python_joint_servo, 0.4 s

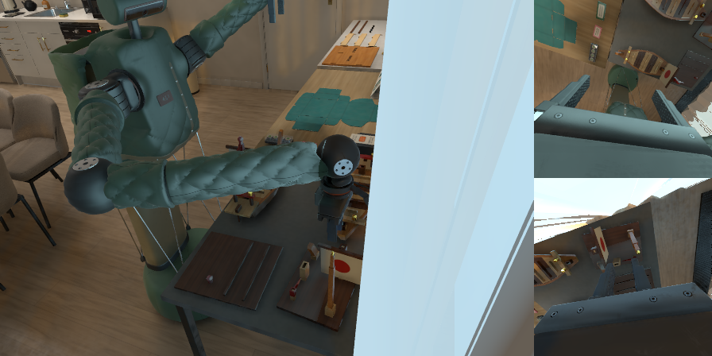R joints 96 51 -92 81 -87 92 -147, 900 -426 291, 0 1 -100, -5 -100 -1, 30. L joints 130 52 -88 120 -51 105 -98, 523 196 623, 0 0 -100, 14 -99 0, 110. Torso joints 697. Camera 1043 -1044 907, -36 73 -58, 92 39 -8
right.servo_j([1.672, 0.895, -1.613, 1.414, -1.517, 1.603, -2.573])
right.gripper.move(0.030)
left.servo_j([2.266, 0.904, -1.535, 2.088, -0.898, 1.839, -1.718])
left.gripper.move(0.110)
torso.move(0.697)

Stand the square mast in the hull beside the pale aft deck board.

right.servo_j([1.659, 0.911, -1.614, 1.376, -1.529, 1.600, -2.617])
